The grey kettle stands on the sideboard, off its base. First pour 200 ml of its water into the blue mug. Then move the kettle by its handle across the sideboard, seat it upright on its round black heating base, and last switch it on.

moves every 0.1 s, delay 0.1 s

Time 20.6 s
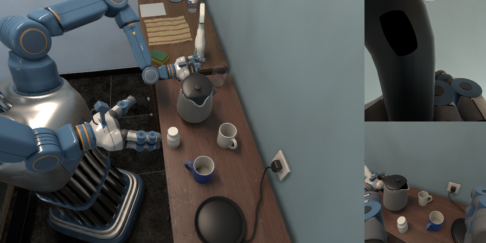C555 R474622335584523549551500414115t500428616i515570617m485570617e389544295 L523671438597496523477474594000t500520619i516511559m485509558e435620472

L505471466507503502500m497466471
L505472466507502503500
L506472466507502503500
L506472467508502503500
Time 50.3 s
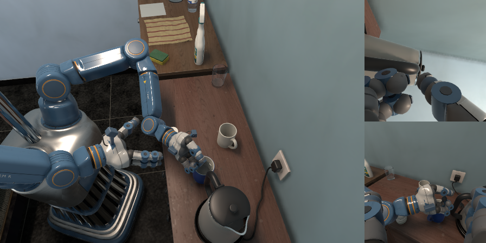C555 R474647336584523549551500414115t500428616i515570617m485570617e368587297 L516674335573487433507403525006t500500614i515472595m485472596e457659442

L518501505526506494500
L520503505526506496500
L521505504526507498500e493457482
L522507504526507500500e494460475
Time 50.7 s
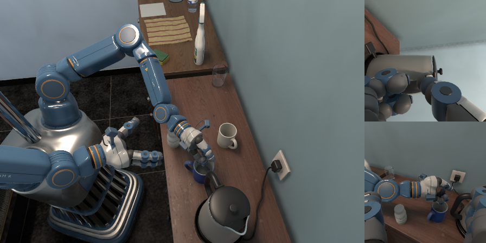C555 R474647336584523549551500414115t500428616i515570617m485570617e368587297 L524675337566510425499401485006t500500614i515472595m485472596e454642440

L523508503526506502500e497470472
L525512501526506504500e502484471
L527516499526506506500e508501470
L528522495525505508500
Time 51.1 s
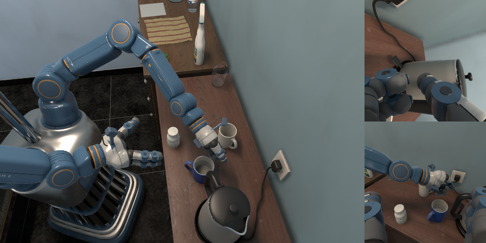C555 R473646336584523549551500414115t500428616i515570617m485570617e368587297 L535680337557541429498414449006t500500614i515472595m485472596e453630429

L527526491524504508500
L523528486520503508500
L520529483515502507500
L514528482510501504500
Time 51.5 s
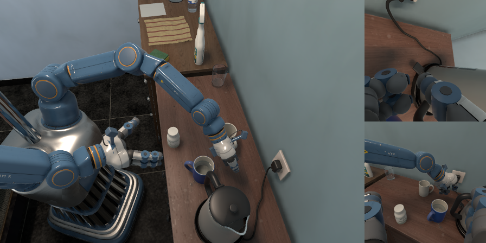C555 R474647335584523549551500414115t500428616i515570617m485570617e368587297 L547691333546568444503435424006t500500614i515472595m485472596e459639411

L510525482506500502500
L506522482
L503520482500500499500
L502517485499500498500
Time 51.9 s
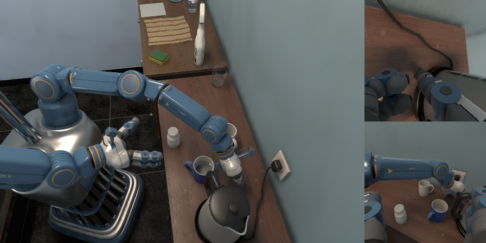C555 R474647335584523549551500414115t500428616i515570617m485570617e368587297 L551702324544574449504441419006t500500614i515472595m485472596e461653393

L501514488
L501510493499499499500
L500505496
hold
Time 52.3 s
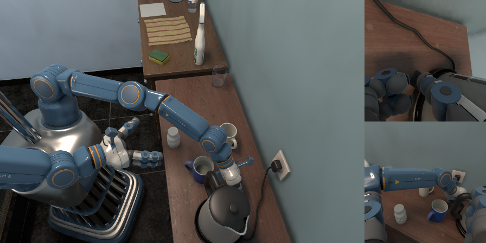C555 R474647335584523549551500414115t500428616i515570617m485570617e368587297 L551708320545573448504440420006t500500614i515472595m485472596e460660387

L500500500
hold
hold
L499501500
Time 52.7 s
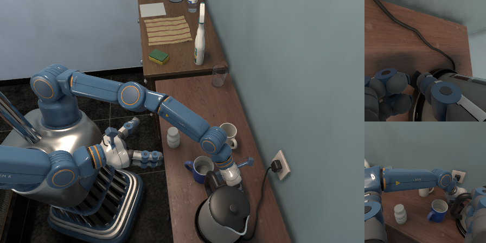C555 R474647336584523549551500414115t500428616i515570617m485570617e368587297 L551708320545573448504440420006t500500614i515472595m485472596e460660387

L499502500
L500505500
L500507500
L500508500
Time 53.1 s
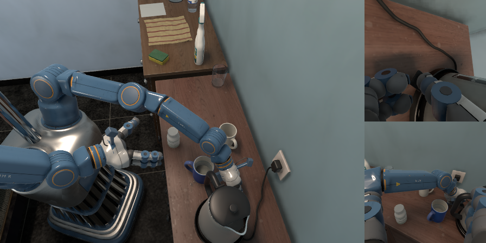C555 R474647336584523549551500414115t500428616i515570617m485570617e368587297 L551710320545573448504440420006t500500614i515472595m485472596e460661387

L500507501
L499508501
L500509500
hold
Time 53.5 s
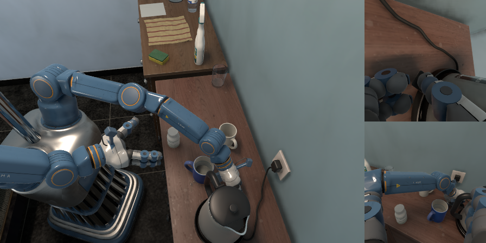C555 R473646336584523549551500414115t500428616i515570617m485570617e368587297 L551711320546572448504440420007t500502615i515472595m485472596e460662387

hold
hold
L499507499
L499505499
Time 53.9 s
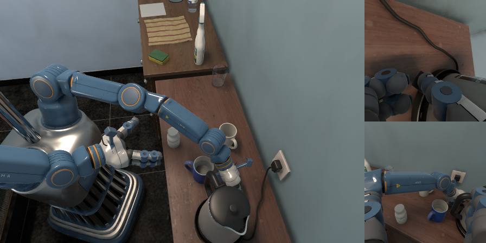C555 R473646336584523549551500414115t500428616i515570617m485570617e368587297 L551711320546572448504439421007t500502615i515472595m485472596e460663387

L499500499
L499494500
L499486503
L498479508
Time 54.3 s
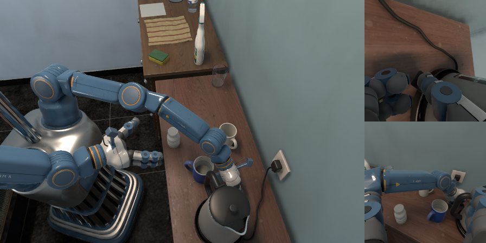C555 R474647335584523549551500414115t500428616i515570617m485570617e368587297 L551710320545572448504440420006t500501614i515472595m485472596e460661387

L497477513
L498476517
R500500500 L497476519
L496476521
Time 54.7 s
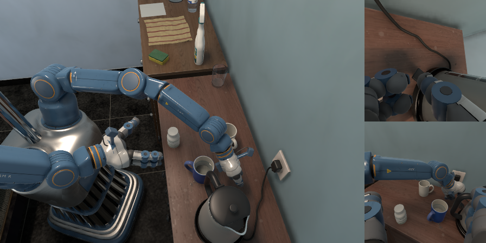C555 R474647336584523549551500414115t500428616i515570617m485570617e368587297 L550699326546572448504440420006t500501614i515472595m485472596e461653395

L496473524e496474525
L496470528e495474526
L497467534e493475529
L497465537
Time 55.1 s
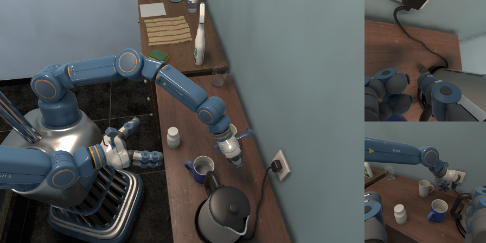C555 R474647335584523549551500414115t500428616i515570617m485570617e368587297 L549687337546572448504440420006t500501614i515472595m485472596e460641406

L497464539
L496465538
L496468535
L497472530
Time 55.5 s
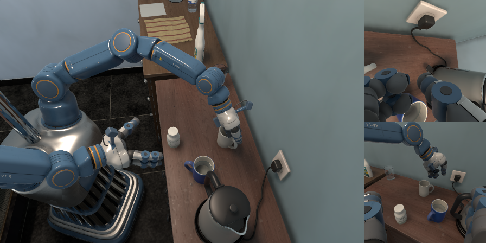C555 R474647336584523549551500414115t500428616i515570617m485570617e368587297 L548672354546572448504440420006t500501614i515472595m485472596e456632419

L499481520
L499490511
L500495505
L500498502
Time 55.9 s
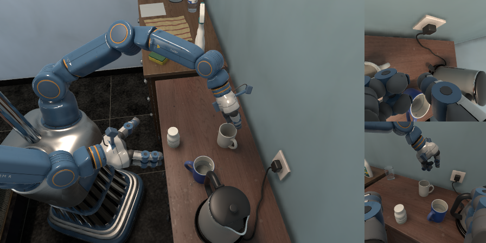C555 R474647335584523549551500414115t500428616i515570617m485570617e368587297 L547665362545572448504440420006t500501614i515472595m485472596e453628425

hold
hold
L500503496
L501508490
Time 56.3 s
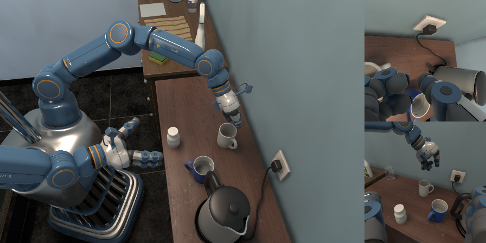C555 R474647336584523549551500414115t500428616i515570617m485570617e368587297 L547665362545572448504440420006t500501614i515472595m485472596e453628425

L502518480
L502526472
L502530467
L503530466
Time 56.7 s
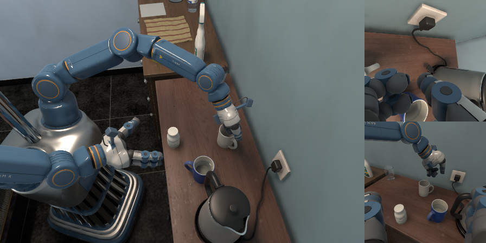C555 R474647336584523549551500414115t500428616i515570617m485570617e368587297 L548674352545573448504440420006t500501614i515472595m485472596e456632421

L503531465
L503532465500500499500
L502531467
L502528470
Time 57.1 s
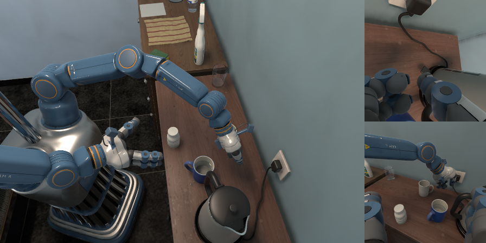C555 R474647335584523549551500414115t500428616i515570617m485570617e368587297 L549688337545572448504440420006t500501614i515472595m485472596e460640409

L502523476
L502520481
L503519485
L502518485
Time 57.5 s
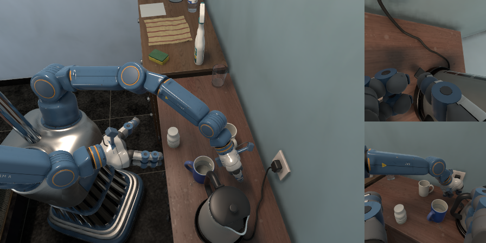C555 R474647336584523549551500414115t500428616i515570617m485570617e368587297 L550698327546572448503440420006t500501614i515472595m485472596e461649399

L502518485
L502517485
L502517489
L501515493
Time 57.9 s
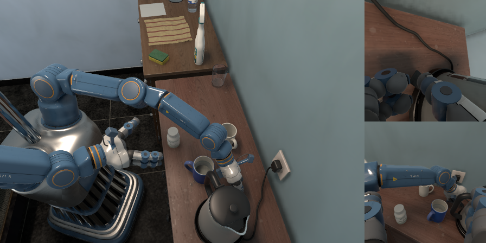C555 R474647335584523549551500414115t500428616i515570617m485570617e368587297 L551706321546572448503440420006t500501614i515472595m485472596e461658390

L500513497
L500510499
L500508500
L500509500
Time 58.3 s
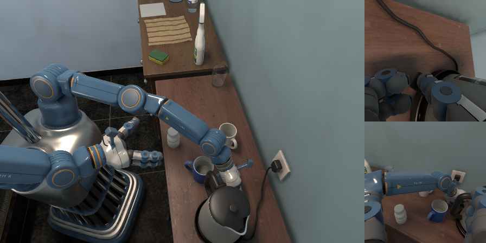C555 R473647336584523549551500414115t500428616i515570617m485570617e368587297 L552711319546572448503440420006t500501614i515472595m485472596e460663386

L500510500
L500511500
hold
hold
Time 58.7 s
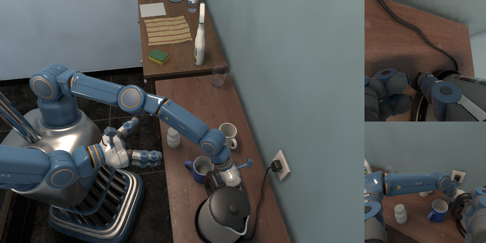C555 R473646336584523549551500414115t500428616i515570617m485570617e368587297 L552711320546571447503439421007t500502615i515472595m485472596e460664386

L500512499
L499514499
L499515499t500498499
L499515499
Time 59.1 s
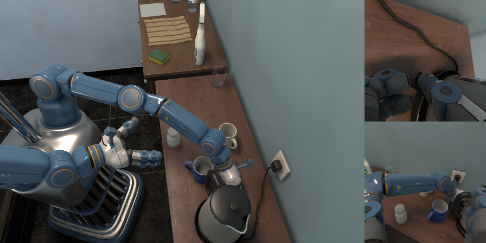C555 R473646336584523549551500414115t500428616i515570617m485570617e368587297 L552712320547571447503439421007t500502615i515472595m485472596e460664386

hold
hold
L498508499
hold
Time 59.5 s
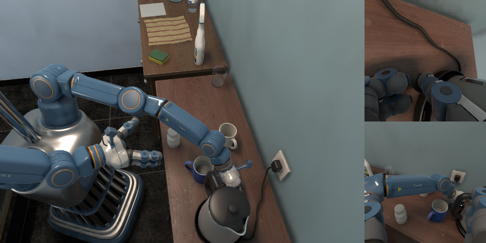C555 R473646336584523549551500414115t500428616i515570617m485570617e368587297 L552713320546571447503439421007t500502615i515472595m485472596e460665385

hold
L498506499
L498503499
L498498499
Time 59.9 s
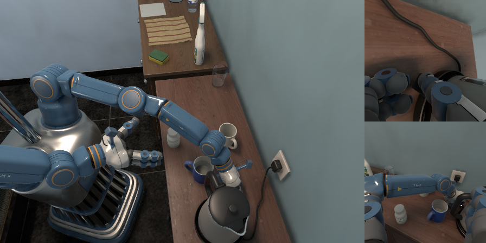C555 R473647336584523549551500414115t500428616i515570617m485570617e368587297 L552713320546571448503439421007t500502615i515472595m485472596e460665386

L498490500
L498482503t500498498
L499478507t500499500
L498477512t500501500e503476517
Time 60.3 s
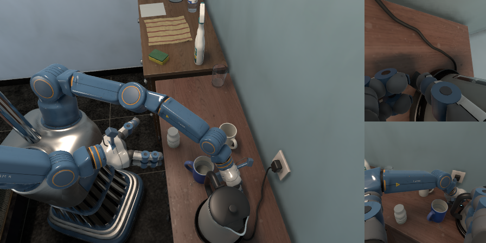C555 R474647335584523549551500414115t500428616i515570617m485570617e368587297 L551708320546572448503440420005t500500614i515472595m485472596e460662387

L497476516e502473523
L497475519t500501501e501474523
L496474521
L496473525
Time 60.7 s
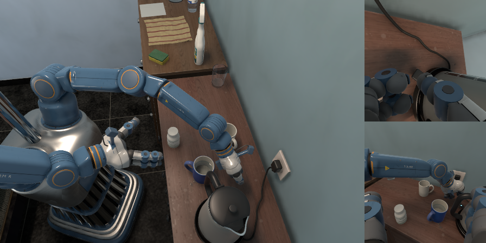C555 R474647336584523549551500414115t500428616i515570617m485570617e368587297 L550698327546572448504440420006t500501614i515472595m485472596e461651396

L497470528
L497467533
L496465537
L496464539
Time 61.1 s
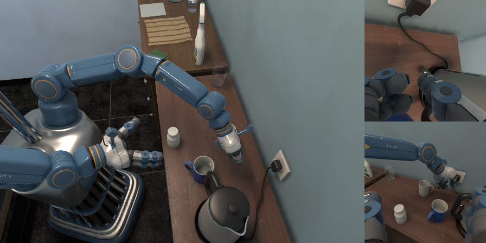C555 R474647335584523549551500414115t500428616i515570617m485570617e368587297 L549684341546572448504440420006t500501615i515472595m485472596e459640409

L496465539
L497467536
L498471531
L499480521
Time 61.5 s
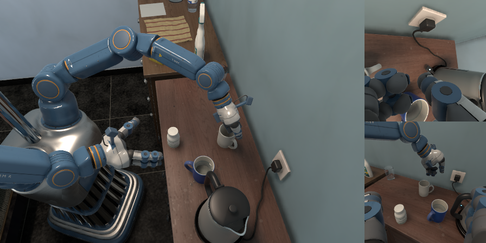C555 R474647336584523549551500414115t500428616i515570617m485570617e368587297 L548669357546572448503440420006t500501615i515472595m485472596e455631422

L499489512
L499496505
hold
hold
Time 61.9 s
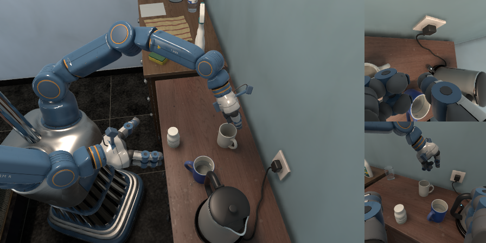C555 R474647336584523549551500414115t500428616i515570617m485570617e368587297 L547665362546572448503440420006t500501614i515472595m485472596e453629425

hold
Lt500510505i500497507m500497507
Lt500533510i500486519m500486519
Lt500552507i500468523m500468523
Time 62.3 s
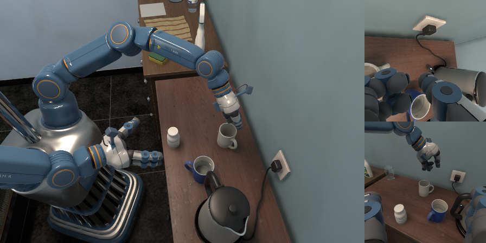C555 R474647336584523549551500414115t500428616i515570617m485570617e368587297 L547665362546572448503440420011t500504616i515471598m484471599e454629425

Lt500560499i500462516m500462516
Lm500471506
Lt500530492i500484500
Li500491498m500492498
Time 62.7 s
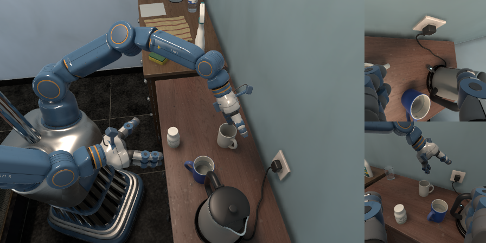C555 R474647336584523549551500414115t500428616i515570617m485570617e368587297 L547665362546572448503440420103t500561620i515435619m484436619e454629425

Lt500508496
Lt500504498
hold
hold
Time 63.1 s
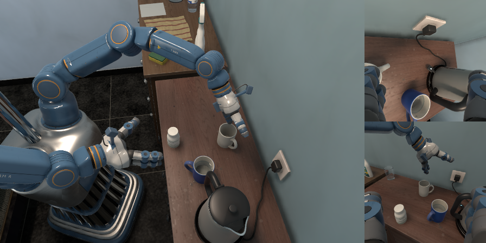C555 R474647336584523549551500414115t500428616i515570617m485570617e368587297 L547665362546572448503440420114t500571616i515430617m484430617e454629425

hold
hold
hold
hold
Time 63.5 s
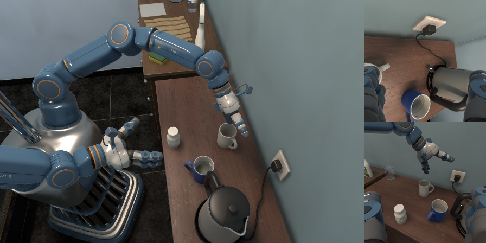C555 R474647336584523549551500414115t500428616i515570617m485570617e368587297 L547665362546572448503440420114t500572616i515429617m484430617e454629425

hold
hold
hold
hold
